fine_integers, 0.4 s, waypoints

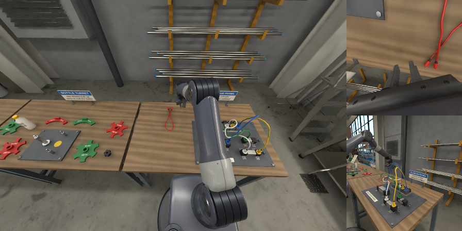R 690 127 104, 27 -8 -96, -41 89 -19, 26. Base. Head 4 50. Camera 19 159 767, 64 4 -77, 7 -100 0
69001,12748,10414,-6509,28083,-2017,2637,0,0,0,674,8708

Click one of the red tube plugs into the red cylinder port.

72904,25246,8165,-4040,25941,974,2637,-3,-6,-1,681,8708
